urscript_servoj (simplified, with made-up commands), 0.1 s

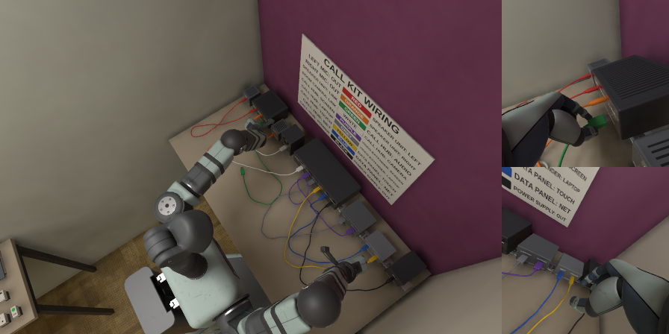R joints 147 8 1 130 6 24 18, 481 -218 209, 9 21 -97, 94 -33 1, 12, tips 12 22 104, 12 57 105, 6 37 62, -8 34 55. L joints 98 17 -6 69 31 3 89, 572 515 52, 50 10 -86, 21 -98 0, 4, tips 11 -28 104, 14 -52 106, 6 -38 52, -8 -36 47. Torso joints 808. Base. Camera 181 -236 1411, 16 39 -91, 83 -55 -9
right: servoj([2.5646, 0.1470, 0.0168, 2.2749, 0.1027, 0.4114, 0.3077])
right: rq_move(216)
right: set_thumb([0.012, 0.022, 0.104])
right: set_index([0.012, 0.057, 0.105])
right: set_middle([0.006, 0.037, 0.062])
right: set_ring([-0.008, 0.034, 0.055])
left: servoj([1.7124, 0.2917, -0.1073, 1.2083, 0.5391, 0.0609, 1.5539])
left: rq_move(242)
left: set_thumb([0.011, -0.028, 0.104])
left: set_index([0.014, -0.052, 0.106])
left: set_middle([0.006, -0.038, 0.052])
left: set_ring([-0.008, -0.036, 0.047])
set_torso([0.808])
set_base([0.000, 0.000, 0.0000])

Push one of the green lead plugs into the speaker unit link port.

right: rq_move(215)
right: set_middle([0.005, 0.037, 0.061])
left: servoj([1.6964, 0.2864, -0.1019, 1.1661, 0.5440, 0.0361, 1.5514])
left: rq_move(255)
left: set_thumb([0.016, -0.056, 0.092])
left: set_index([0.018, -0.025, 0.092])
set_base([0.000, 0.000, -0.0003])
